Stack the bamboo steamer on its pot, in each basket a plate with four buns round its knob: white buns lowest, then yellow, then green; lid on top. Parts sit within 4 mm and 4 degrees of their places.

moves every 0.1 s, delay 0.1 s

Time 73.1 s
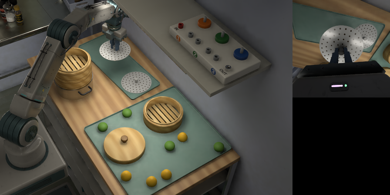C547 R471818622500600501582501443016e430739550

R495476449
R493481447
R490485446499500499500
R485486448
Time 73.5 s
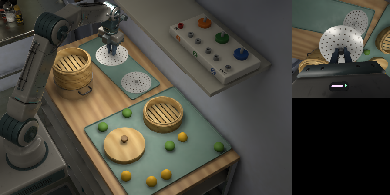C547 R469809601500600501582501443016e425720534

R475485454
R466485464
R455487483
R449490501
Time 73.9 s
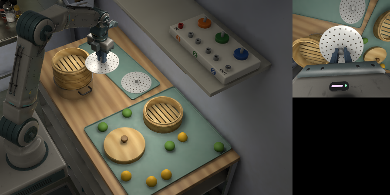C547 R458803583501600500582500443016e416707517

R447493516
R448496523
R450501527
R453508526
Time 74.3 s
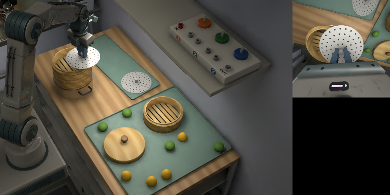C547 R436801589501600500582499443016e408704514

R465516519
R479521511
R491515504
R497506501
